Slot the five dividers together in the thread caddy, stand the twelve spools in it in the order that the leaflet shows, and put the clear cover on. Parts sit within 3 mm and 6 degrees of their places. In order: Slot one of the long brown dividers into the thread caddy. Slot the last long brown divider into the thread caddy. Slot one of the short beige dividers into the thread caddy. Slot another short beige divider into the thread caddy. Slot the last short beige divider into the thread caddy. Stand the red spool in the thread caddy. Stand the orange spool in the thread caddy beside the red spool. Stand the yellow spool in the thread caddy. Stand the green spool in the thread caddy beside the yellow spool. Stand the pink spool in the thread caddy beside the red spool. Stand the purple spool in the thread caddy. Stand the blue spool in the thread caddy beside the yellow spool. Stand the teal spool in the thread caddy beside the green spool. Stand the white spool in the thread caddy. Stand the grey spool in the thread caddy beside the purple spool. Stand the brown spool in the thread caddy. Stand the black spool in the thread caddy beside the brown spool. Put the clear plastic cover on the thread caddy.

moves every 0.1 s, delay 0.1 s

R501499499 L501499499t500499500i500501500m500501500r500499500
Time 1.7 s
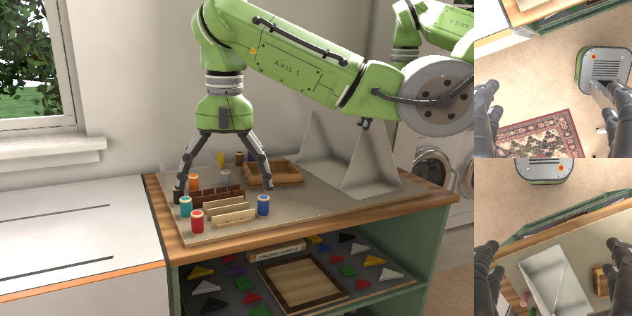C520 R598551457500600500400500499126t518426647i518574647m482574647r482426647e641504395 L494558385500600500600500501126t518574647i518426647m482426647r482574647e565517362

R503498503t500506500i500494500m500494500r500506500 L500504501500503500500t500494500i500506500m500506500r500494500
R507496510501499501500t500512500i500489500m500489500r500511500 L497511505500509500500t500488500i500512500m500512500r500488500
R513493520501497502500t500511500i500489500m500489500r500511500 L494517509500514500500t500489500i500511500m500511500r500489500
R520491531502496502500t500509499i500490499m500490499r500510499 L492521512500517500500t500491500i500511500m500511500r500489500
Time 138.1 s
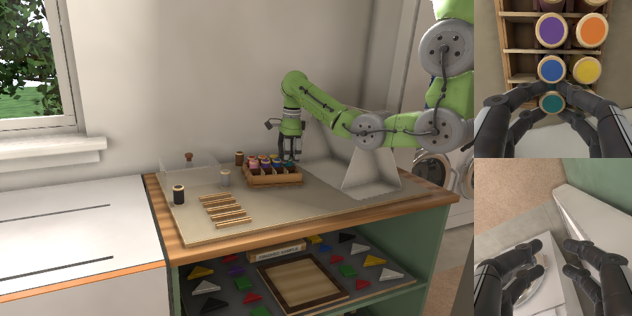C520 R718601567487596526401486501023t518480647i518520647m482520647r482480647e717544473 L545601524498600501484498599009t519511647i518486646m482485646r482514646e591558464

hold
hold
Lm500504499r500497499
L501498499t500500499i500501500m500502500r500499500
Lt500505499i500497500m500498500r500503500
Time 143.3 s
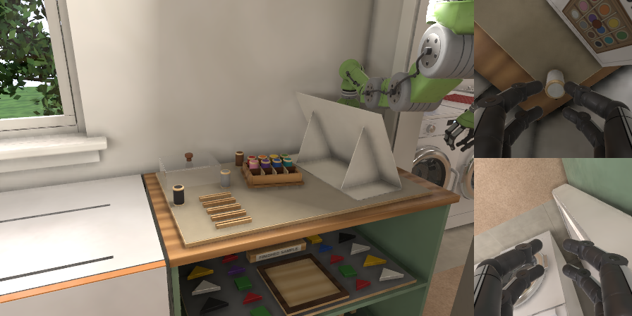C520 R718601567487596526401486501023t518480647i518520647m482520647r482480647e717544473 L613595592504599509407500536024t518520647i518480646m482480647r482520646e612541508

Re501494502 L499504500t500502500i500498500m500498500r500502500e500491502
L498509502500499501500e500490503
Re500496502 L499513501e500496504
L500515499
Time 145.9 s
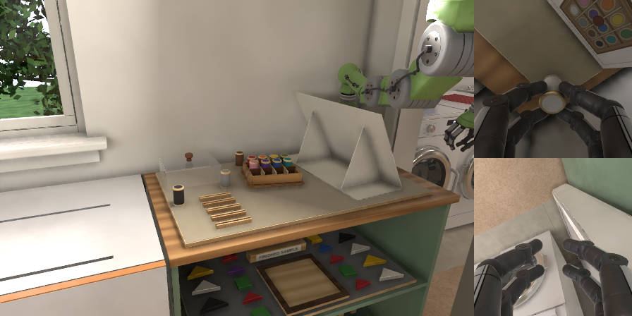C520 R718602567487596526401486501023t518480647i518520647m482520647r482480647e717543473 L612597592503600509406500535013t519514646i518485646m482486646r482512646e612539509

L483447487500497501500
L478449485500496501500
L474451482500496501500
L471454480500495500500
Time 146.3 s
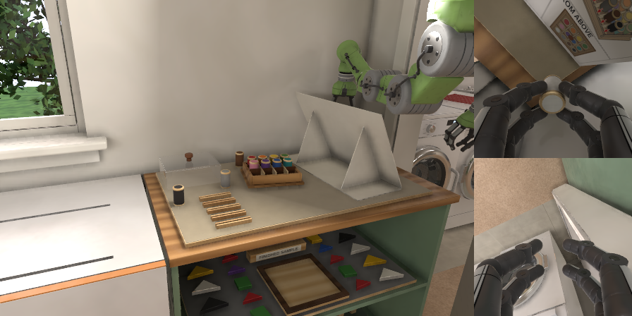C520 R718601567487596526401486501023t518480647i518520647m482520647r482480647e717543473 L605576588502599511405499531012t519514646i518485646m482486646r482512646e609534507

L469456479500495501500
Re500500502 L467457478500495501500e486473489
L467458477501495501500
L465460476501494501500
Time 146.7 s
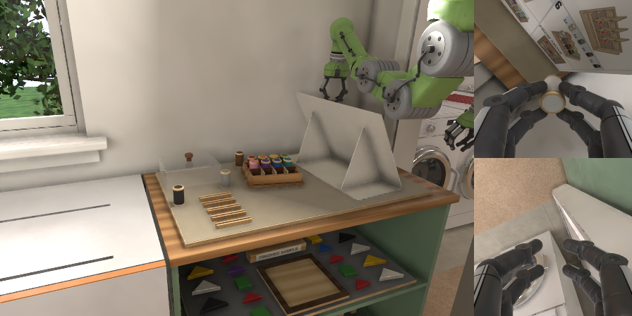C520 R717602567487596526401486501023t518480647i518520647m482520647r482480647e717543473 L592557580501599513403498524012t519514646i518485646m482486646r482512646e603526502

L464461475501494501500
L463463475502494501500
L462466474502495501500
Re500500502 L460476470502494500500e484480479
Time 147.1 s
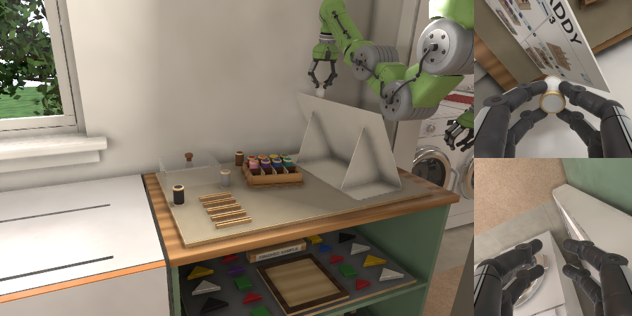C520 R718602567487596526401486501023t518480647i518520647m482520647r482480647e717543473 L577541571498599516401496515012t519514646i518485646m482486646r482512646e596516495

L458487466502494500500
L458503464500494500500
L461515464499494500500
L464524465498494499500
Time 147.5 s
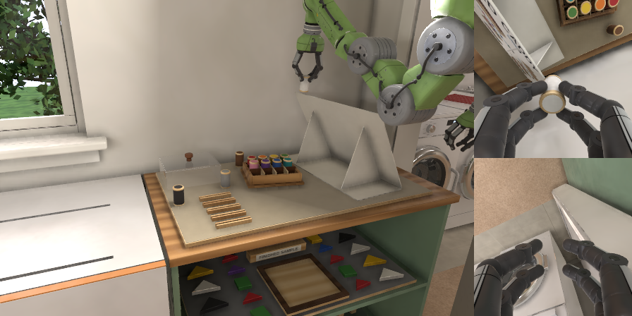C520 R718601567487596526401486501023t518480647i518520647m482520647r482480647e717543473 L559536558497598519400496507012t519514646i518485646m482486646r482512646e589513485

L467529466498495499500
L469532466498496499500
L470533466497496499500
L471532465497495499500
